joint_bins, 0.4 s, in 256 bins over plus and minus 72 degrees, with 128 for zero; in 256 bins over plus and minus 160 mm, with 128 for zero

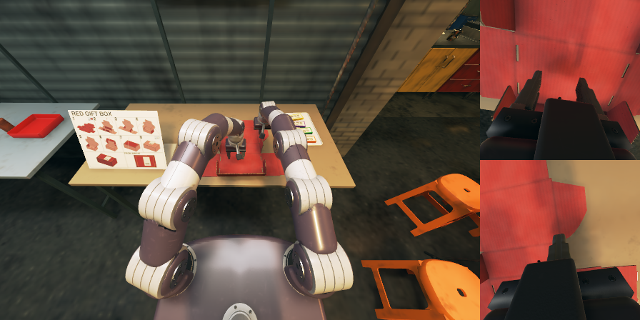R joints -7 64 8 37 -2 49 6, 717 -119 86, 39 2 -92, 3 -100 -1, 0. L joints -20 43 18 68 -5 44 23, 560 19 57, 14 1 -99, -1 -100 -1, 62. Torso joints 637. Base. Head 0 51. Camera 20 -1 706, 62 0 -78, 0 -100 0

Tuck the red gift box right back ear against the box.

128 128 128 128 128 128 128 0 128 134 131 126 127 121 131 168 128 128 128 128 128 128
